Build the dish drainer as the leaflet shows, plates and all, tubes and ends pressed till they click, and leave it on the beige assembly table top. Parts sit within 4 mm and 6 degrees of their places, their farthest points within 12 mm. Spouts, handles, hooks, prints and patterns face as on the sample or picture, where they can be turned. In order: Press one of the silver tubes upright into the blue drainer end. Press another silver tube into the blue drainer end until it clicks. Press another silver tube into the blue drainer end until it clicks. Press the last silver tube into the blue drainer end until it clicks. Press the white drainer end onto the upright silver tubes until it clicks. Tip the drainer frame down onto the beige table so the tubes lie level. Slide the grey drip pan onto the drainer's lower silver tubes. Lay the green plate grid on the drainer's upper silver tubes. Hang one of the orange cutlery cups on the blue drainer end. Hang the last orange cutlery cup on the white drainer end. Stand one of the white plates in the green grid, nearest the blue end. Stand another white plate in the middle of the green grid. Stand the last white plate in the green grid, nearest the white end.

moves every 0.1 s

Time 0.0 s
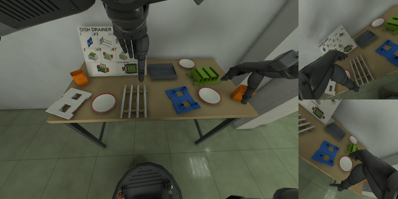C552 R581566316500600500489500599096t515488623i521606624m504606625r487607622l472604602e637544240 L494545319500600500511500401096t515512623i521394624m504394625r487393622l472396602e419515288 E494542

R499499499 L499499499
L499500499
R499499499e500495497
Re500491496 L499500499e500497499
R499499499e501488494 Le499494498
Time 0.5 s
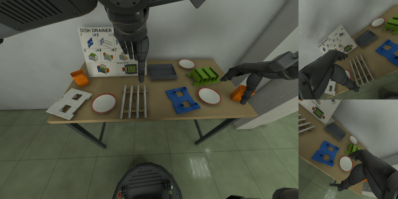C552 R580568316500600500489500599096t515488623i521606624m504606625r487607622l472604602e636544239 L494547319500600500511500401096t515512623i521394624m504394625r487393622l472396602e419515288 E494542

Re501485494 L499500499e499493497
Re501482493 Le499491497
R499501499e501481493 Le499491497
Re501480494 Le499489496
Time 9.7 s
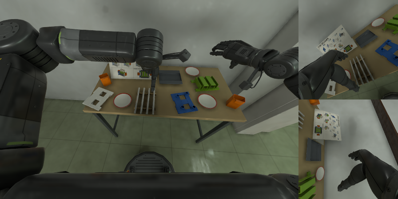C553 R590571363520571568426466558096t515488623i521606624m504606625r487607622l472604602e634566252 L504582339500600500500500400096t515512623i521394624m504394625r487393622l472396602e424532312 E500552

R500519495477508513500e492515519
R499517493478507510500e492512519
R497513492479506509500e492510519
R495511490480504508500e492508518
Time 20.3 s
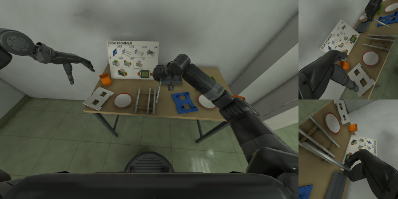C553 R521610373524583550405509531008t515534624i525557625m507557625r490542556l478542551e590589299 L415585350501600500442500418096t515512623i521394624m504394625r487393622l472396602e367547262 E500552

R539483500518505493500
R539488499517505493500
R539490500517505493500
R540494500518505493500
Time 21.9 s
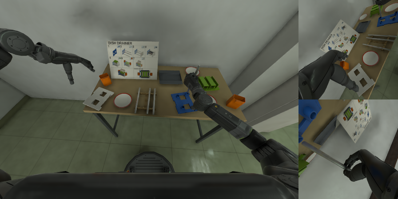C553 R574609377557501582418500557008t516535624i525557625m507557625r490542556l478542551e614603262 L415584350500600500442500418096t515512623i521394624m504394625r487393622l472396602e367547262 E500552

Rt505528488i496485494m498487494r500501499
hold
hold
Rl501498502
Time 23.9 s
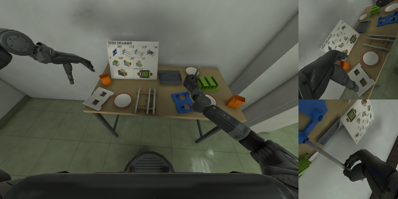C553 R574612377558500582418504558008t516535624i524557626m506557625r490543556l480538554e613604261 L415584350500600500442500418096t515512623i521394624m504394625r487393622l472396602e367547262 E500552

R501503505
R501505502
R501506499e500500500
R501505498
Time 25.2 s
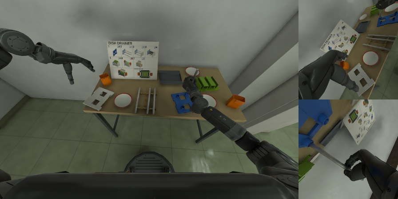C553 R574616378558498582418503558007t514535624i523557625m507557625r490540560l479540555e611606261 L415584351501600500442501418096t515512623i521394624m504394625r487393622l472396602e367547263 E500552

Rr500501497l500501498
R502511499
R502506499t507543475r500501498l500501498
R501500499
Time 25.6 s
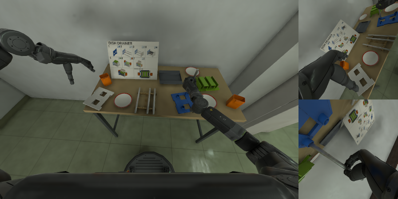C553 R574616378558498582418503558007t515535624i523557625m507557625r490542557l478541552e611607261 L415585350501600500442501418096t515512623i521394624m504394625r487393622l472396602e367547263 E500552

R501496500
R500494499r500501499l500501499
R500492499
R500493499
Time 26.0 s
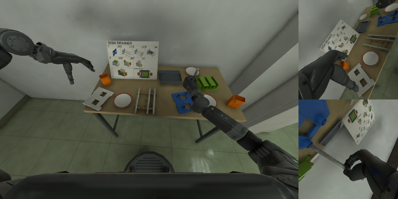C553 R574614377558500582418503558007t516535624i524557625m507557625r490542556l478542551e612605261 L415584350500600500442500418096t515512623i521394624m504394625r487393622l472396602e367547262 E500552

hold
hold
hold
R501501500t502524491i498488496m498489495
R501504500t499500500i500499500m500499500
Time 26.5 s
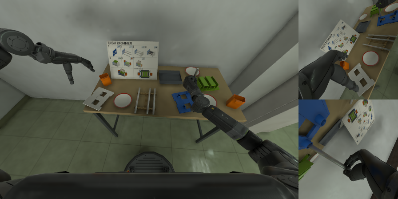C553 R574614377558499582418504558008t516535624i524557626m507557625r490543556l478542551e612605261 L415584350500600500442500418096t515512623i521394624m504394625r487393622l472396602e367547262 E500552

R501505499t500499500i500501500m500501500
R500504499t500499500i499502500m501501500
R500503499t500499499m500502499
R499501498t500499499i500502499m500503499
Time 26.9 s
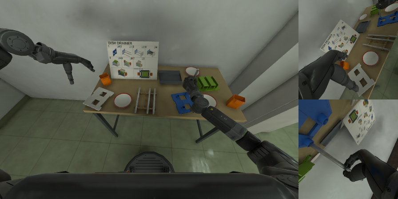C553 R574616377558499582418503558013t516532624i524560626m508559625r490543556l478542551e611606261 L415584350500600500442500418096t515512623i521394624m504394625r487393622l472396602e367547262 E500552

R497500494t500493499i500507499m500508499r500499502l501498502
R492499488t499492500i500510500m499510500r500498506l500499503
R487496480i500508500l501498505
R484493475l500499503
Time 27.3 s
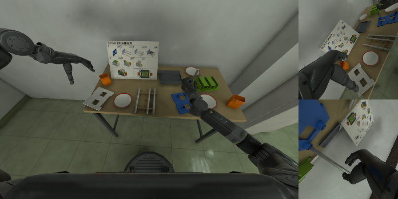C553 R570615371558500582418503558030t515524624i524569625m507569625r490541562l478540555e611606259 L415585350500600500442500418096t515512623i521394624m504394625r487393622l472396602e367547262 E500552

R486493477r500500502
R490495484t500501500r500500502l500500502
R495497492t500501500r500500502
R498498497r500500502
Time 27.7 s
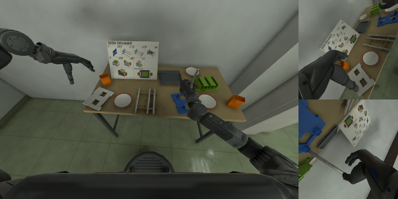C553 R566613366558500582418504557030t515524624i524569625m507570625r490540564l478540557e612607256 L415584350501600500442500418096t515512623i521394624m504394625r487393622l472396602e367547263 E500552

Rr500500502l500500502
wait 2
Rl501499501
hold
R501500501
hold
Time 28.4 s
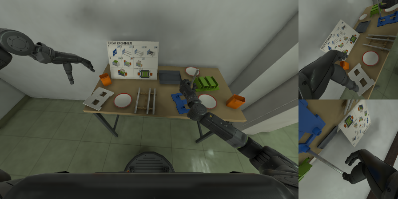C553 R566614366558500582418504558030t515525624i524569625m507570625r490540566l479539560e612607256 L415584350500600500442500418096t515512623i521394624m504394625r487393622l472396602e367547263 E500552

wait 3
Lr500502500
Li501500500m501500500r500520501l501508504
Li502500500r501551487l503537506
Li502500500m502500500r502562457l507561486
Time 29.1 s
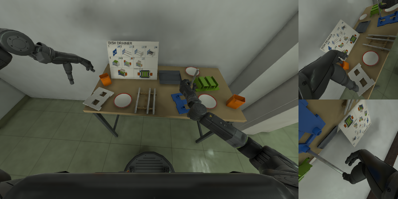C553 R566614366558500582418504558030t515525624i524569625m507570625r490540566l479539560e612607256 L415584350500600500442500418096t515512623i522395624m505394625r488419621l473409608e367547262 E500552

Lr502541448l506553460
Lr502514463l504526456
Lr501501487l500503474
Ll500500492
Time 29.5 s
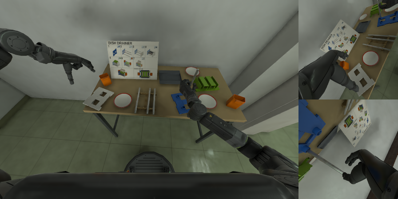C553 R566614366558500582418504558030t515525624i524569625m507570625r490540566l479539560e612607256 L415584350500600500442500418096t515512623i523394624m506394625r490460570l479462567e367547262 E500552

R501499499499500501500 L502500500t500498501i500506501m500503500r500500496l500499495
R502497499498500502500 L507505502500503500500t500492501i500511501m500508500
R503494498496501505500 L515511505500507500500t500489501i501514501m500512500
R505490496492502508500 L526520509500512500500t500488501i501512500m500512500
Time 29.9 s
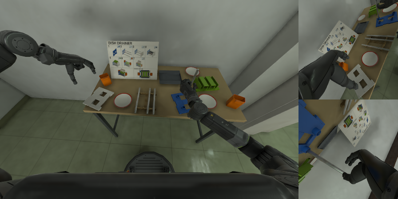C553 R567613366558504581419503558030t515525624i524569625m507570625r490540566l479539560e613606257 L418587351501600500439501421086t515505624i523406626m506402625r490460566l478461560e368548265 E500552

R507487495489503511500 L535528512500516500500t500488500i500511500m500512500
R508485494487503513500 L540533514500518500500t500488500i500511500m500512500
R508485494486504514500 L542535515500519500500t500488500i500512500m500512500e519509535
R509484494486504514500 L543535515501520500500t500488500i500512500m500512500
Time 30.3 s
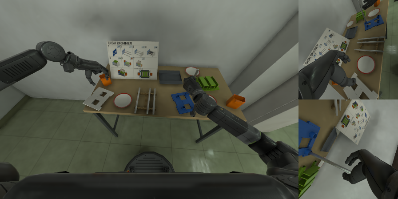C553 R570608363559527576421499561030t515525624i524569625m507570625r490540566l479539560e617599260 L433600357501600499421500438056t515490624i524420626m506417625r490460566l478461560e374551277 E500552

R509484494486504514500 L544535515501520500500t500489500i500511500m500512500
R509484493486504515500 L543536515501520500500t500491500i500506500m500511500
R508484493486503514500 L542534515501519500500t500492500i500504500m500505500
R509484493486503514500 L543535514500520500500t500497500m500503500
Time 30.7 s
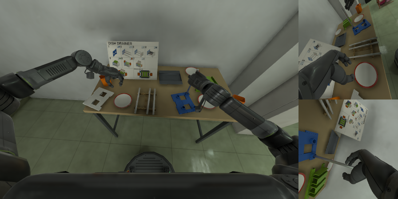C553 R573603361554553565425496566030t515525624i524569625m507570625r490540566l479539560e622591262 L450615363500600500407500463032t515478625i524431626m506430625r490460566l478461560e386559292 E500552

R509484494486504514500 L542535514500519500500t500501500e542520534
R509484494486504515500 L542534514501519500500t500496499i500503499m500504499r500500499l501500499e546519532
R509484494486504515500 L540533514501519500500t500498500i500500499m500501500r500499500l501500500
R509484493486504514500 L536528512501517500500i500499500
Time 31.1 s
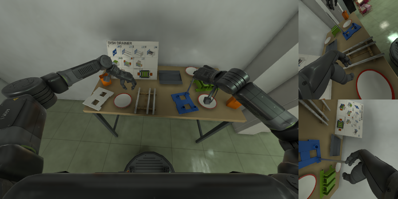C553 R576598358545574550429495571030t515525624i524569625m507570625r490540566l479539560e624584264 L467629369500600500401500489026t515475624i524433625m506433625r490460565l479461559e404567305 E500552

R509485493486504514500 L529524509501514500500r500500501
R509485494486504514500 L521517507501510500500
R509485494486504514500 L515513505501507500500
R508485494487504514500 L509508503501505500500
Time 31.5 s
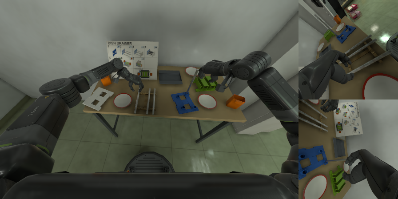C553 R579593355531590532435496575030t515525624i524569625m507570625r490540566l479539560e625579266 L477638373500600500400500505028t515475625i524431625m506432625r490460566l479461560e419573310 E500552

R509485494487504514500 L506504502500503500500
R509486494487504514500
R508486495487503513500
R506488495488503512500 L499499499
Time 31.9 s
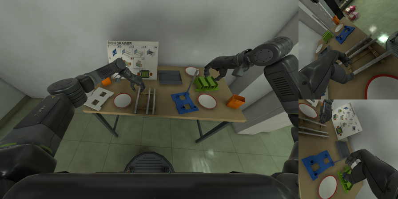C553 R583588352513598513439498580030t515525624i524569625m507570625r490540566l479539560e626576268 L479639373500600500400500508028t515475625i524431625m506432625r490460566l479461560e423574311 E500552

R505489496491503510500
R504493497493502507500
R503494497495501505500 L499499499
R502496498497501503500
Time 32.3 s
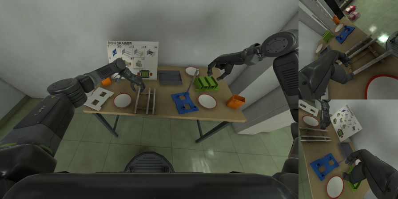C553 R584585350501600502442500581030t515525624i524569625m507570625r490540566l479539560e625575270 L479639373500600500400500508028t515475625i524431625m506432625r490460566l479461560e423574311 E500552

R501497498498501501500
hold
R499498499
R499498499500500500500
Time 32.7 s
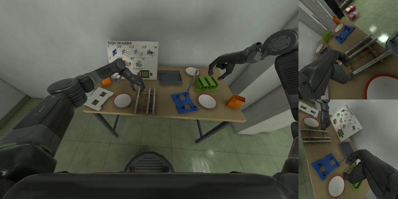C553 R585585350500600500443500582030t515525624i524569625m507570625r490540566l479539560e625575270 L479639373500600500400500508028t515475625i524431625m506432625r490460566l479461560e423574311 E500552

hold
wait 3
R497498498 L497499499
hold
hold
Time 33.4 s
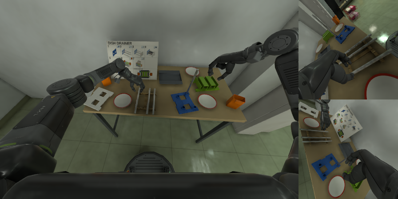C553 R584584350500600499443501582030t515525624i524569625m507570625r490540566l479539560e625575270 L478639373500600500400500508028t515475625i524431625m506432625r490460566l479461560e423574311 E500552

hold
L499505498
L499511498
L499518497
L498520497
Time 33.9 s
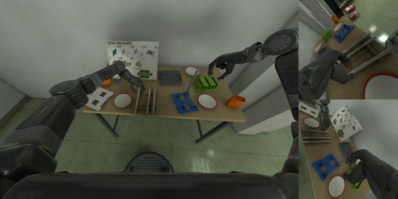C553 R584584350500600500443500582030t515525624i524569625m507570625r490540566l479539560e625575270 L478643373500600500400500508028t515475625i524431625m506432625r490460566l479461560e424576311 E500552

L498519497
L498515498
L500511499
L500508499
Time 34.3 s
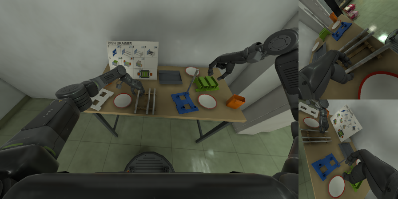C553 R584584350500600500443500582030t515525624i524569625m507570625r490540566l479539560e625575270 L478650372500600500400500508028t515475625i524431625m506432625r490460566l479461560e427580310 E500552

L499505499
hold
hold
hold
Lt500494500i500505500m500505500
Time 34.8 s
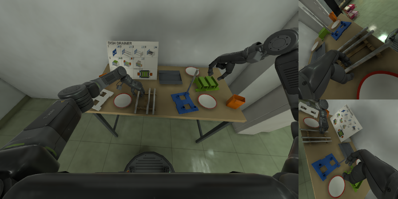C553 R584584350500600500443500582030t515525624i524569625m507570625r490540566l479539560e625575270 L478652372500600500400500508028t515475625i524432625m506432625r490460566l479461560e428580310 E500552

hold
Lt500494500i500505500m500505500
Lt500495500i500505500m500505500
Lt500495500i500505500m500505500
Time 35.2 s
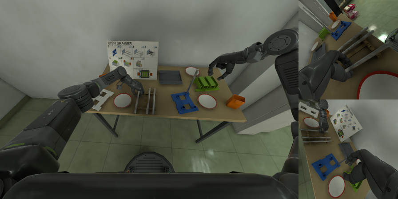C553 R584584350500600500443500582030t515525624i524569625m507570625r490540566l479539560e625575270 L478652372500600500400500508013t515467625i524439626m506439626r490460566l479461560e428580310 E500552

Lt500495500i500506500m500505500
Lt499500500i500506500m500501500
Lt500494498i499503499m500503498r500500499
Lt501482494i498507497m500508496r500500497l500500498
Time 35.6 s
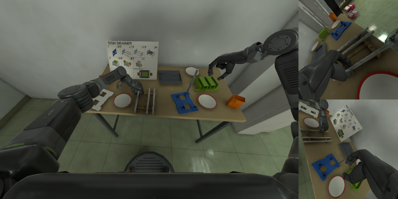C553 R584584350500600500443500582030t515525624i524569625m507570625r490540566l479539560e625575270 L478652372500600500400500508010t515467625i524442626m506441625r490460566l479461560e428580310 E500552

Lt503472488i498510495m499512494
L500495499t504471488i498513495m499513494r500500497l500500497
L500487499r500500497e494491502
L501477498502500500500t503473488i497514494r500500497l501500498
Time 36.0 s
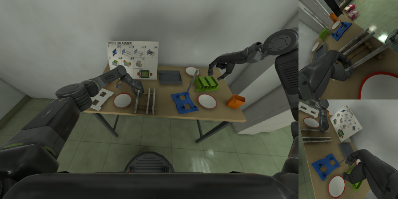C553 R584584350500600499443500582030t515525624i524569625m507570625r490540566l479539560e625575270 L478649372500600500400500508007t515464624i524442625m506442625r490460562l479461556e427579310 E500552

L504469497504500499500r500500497l501499498
L513462494507500498500r500500497l501499498
L522457491512500497500
L531456487516501497500r500499497l500500498e474478496
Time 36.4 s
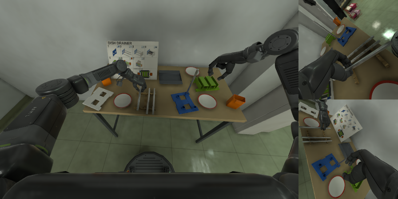C553 R584584350500600499443500582030t515525624i524569625m507570625r490540566l479539560e625575270 L485633371503599513400502508007t515464624i524442625m506442625r491460559l479460554e416572309 E500552

L535458485517501496500e481478498
Re501497499 L538461484518501496500l500500498e489479500
L540464484518500496500e496480502
L543468484519501496500r499499499l500499499e502480504
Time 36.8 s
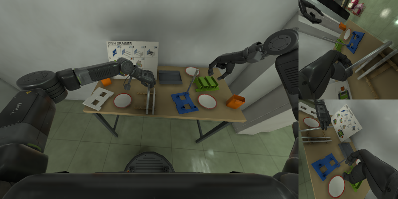C553 R584584350500600500443500582030t515525624i524569625m507570625r490540566l479539560e626574270 L501618366507592538401504509007t515464624i524442625m506442625r491459557l479460552e410563309 E500552

L545473484519501496500
L546476483519502496500
L547479482519502496500r500498499l500499499
L547483482519502495500
